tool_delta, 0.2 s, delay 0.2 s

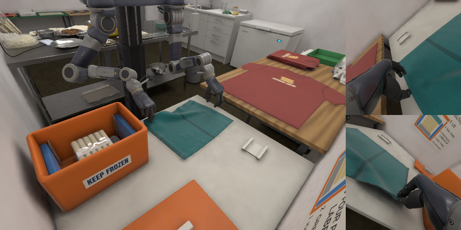R -83 554 664, 14 98 -16, 65 -22 -73, 0, tips 13 37 126, 24 46 124, 6 50 127, -10 43 56, -22 42 51. L 247 537 803, 1 100 -1, -67 2 75, 44, tips 15 -18 125, 24 -76 125, 6 -76 125, -10 -40 66, -21 -39 60. Base. Camera 597, 3 62 78, 100 -5 0

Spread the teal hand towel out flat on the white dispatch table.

R500482513500500500500t504527487i497494497m499489493r500500501l500500500 L500500500t500500500i500500500m500500500r500500499l501500500 B500500500
